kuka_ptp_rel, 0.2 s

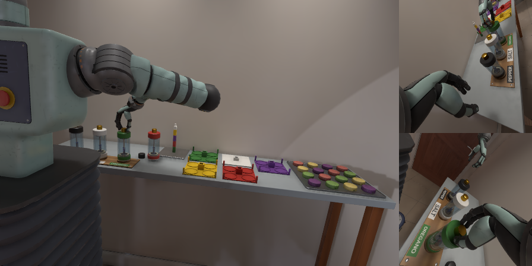R joints 54 63 -55 125 93 -64 19, 383 -110 1006, 0 1 -100, 37 93 1, 27, tips 13 20 104, 20 59 105, 5 60 105. L joints 102 100 -114 136 86 -34 29, 369 261 1046, 0 0 -100, -77 64 0, 33, tips 13 -17 104, 20 -62 105, 6 -62 105. Torso joints 319. Base. Camera -517 -514 1244, 97 8 -24, 11 -99 8

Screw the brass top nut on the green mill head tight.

R: PTP_REL {A1 0.22, A2 -0.17, A3 -0.17, A4 -0.06, A5 0.01, A6 -0.32, A7 0.24}
R: GRIP(26.1)
R: SET_thumb({thumb_x 0.8, thumb_y 1.8, thumb_z 0.0})
R: SET_index({index_x 0.0, index_y -1.0, index_z 0.0})
R: SET_middle({middle_x 0.0, middle_y -1.0, middle_z 0.0})
L: PTP_REL {A1 -0.02, A2 -0.05, A3 -0.01, A4 -0.09, A5 0.08, A6 0.05, A7 -0.10}
L: GRIP(32.3)
